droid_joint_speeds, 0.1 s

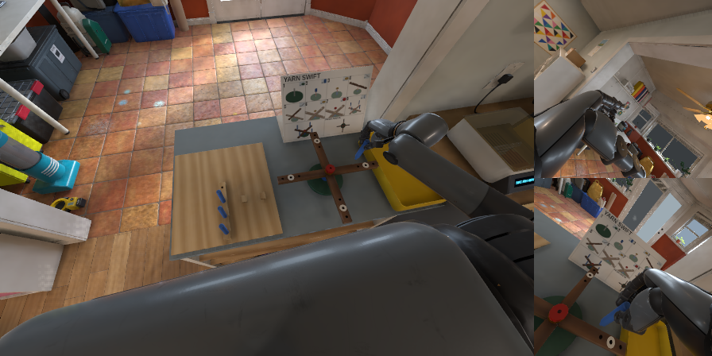R joints -29 63 4 121 34 -46 36, 452 -457 234, 6 -2 -100, 99 -14 6, 8, tips 17 35 123, 25 58 124, 6 60 124, -14 43 57. L joints -14 61 69 133 -138 64 -71, 437 460 773, 99 -14 1, -13 -96 -24, 96, tips 17 13 122, 29 -106 123, 6 -107 125, -18 -107 121. Torso joints 841. Base. Head -13 62. Camera 113 -15 777, 46 -11 -88, -23 -97 0

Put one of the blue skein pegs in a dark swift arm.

[0.05, -0.13, 0.06, -0.40, -0.07, 0.05, 0.07, 1.00, 0.000, 0.000, 0.000, 0.000, 0.000, 0.000, 0.000, 0.000, 0.000, 0.000, 0.000, 0.000, 0.00, 0.00, -0.01, 0.00, 0.00, 0.00, 0.00, 0.00, 0.000, 0.000, 0.000, 0.000, 0.000, 0.000, 0.000, 0.000, 0.000, 0.000, 0.000, 0.000, 0.000, 0.000, 0.000, 0.00, 0.00, 0.00]
